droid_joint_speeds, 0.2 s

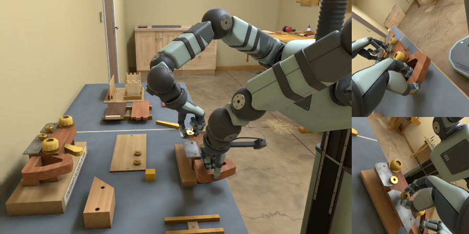R joints 121 -12 17 66 -49 -93 -120, 441 -29 984, 0 -1 -100, -98 -20 0, 17, tips 13 24 104, 20 55 105, 5 53 105, -8 36 47. L joints 131 34 29 114 9 -30 -101, 419 118 936, 0 1 -100, 9 100 1, 18, tips 12 -24 104, 19 -56 105, 4 -53 105, -8 -36 47. Torso joints 725. Base. Camera 675 746 1357, -22 -90 -37, -97 24 0

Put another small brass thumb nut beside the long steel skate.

[0.00, 0.00, 0.00, 0.00, 0.00, 0.00, 0.00, 0.97, -0.006, 0.001, -0.001, 0.000, 0.000, 0.000, 0.000, 0.000, 0.000, 0.000, 0.005, 0.000, 0.00, 0.00, 0.00, 0.00, 0.00, 0.00, 0.00, 0.96, 0.000, 0.000, 0.000, 0.000, 0.000, 0.000, 0.000, 0.000, 0.000, 0.000, 0.000, 0.000, 0.000, 0.000, 0.000, 0.00]
